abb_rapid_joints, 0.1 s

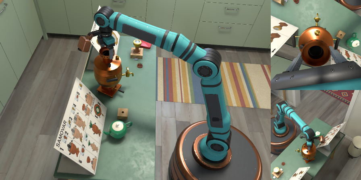R joints 15 17 66 0 97 -56, 794 -201 318, 0 0 -100, -64 76 0, 86. Base. Camera 550 828 1194, 5 -66 -75, -99 -11 4
MoveAbsJ [15.4,17.1,66.0,0.0,96.9,-55.5], vmax, fine, tool0;
g_MoveTo 85.6;
Set_base [0.0,0.0,0.0];

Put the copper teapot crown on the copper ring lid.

MoveAbsJ [15.3,17.1,66.1,0.1,96.9,-55.5], vmax, fine, tool0;
g_MoveTo 103.6;
Set_base [-0.1,0.0,0.0];
